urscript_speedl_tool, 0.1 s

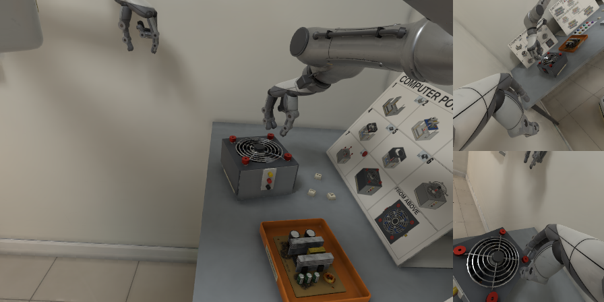R 148 301 649, -2 100 4, -56 -5 83, 25, tips 15 30 134, 25 71 136, 7 71 135, -11 43 72. L -225 166 831, 0 100 0, -100 0 9, 31, tips 13 -18 134, 16 -84 136, 7 -47 80, -11 -43 71. Base. Camera 438, 3 50 86, 100 -7 0

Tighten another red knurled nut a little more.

speedl(in_tool([-0.010, 0.041, -0.003, -0.02, 0.05, -0.72]), a=5) # right
rq_move(193) # right
set_thumb([0.000, 0.000, 0.000]) # right
set_index([0.000, 0.000, 0.000]) # right
set_middle([0.000, 0.000, 0.000]) # right
set_ring([0.000, 0.000, 0.000]) # right
speedl(in_tool([0.000, 0.000, 0.000, 0.00, 0.00, 0.00]), a=5) # left
rq_move(178) # left
set_thumb([0.000, 0.000, 0.000]) # left
set_index([0.000, 0.000, 0.000]) # left
set_middle([0.000, 0.000, 0.000]) # left
set_ring([0.000, 0.000, 0.000]) # left
set_base([0.000, 0.000, 0.00])
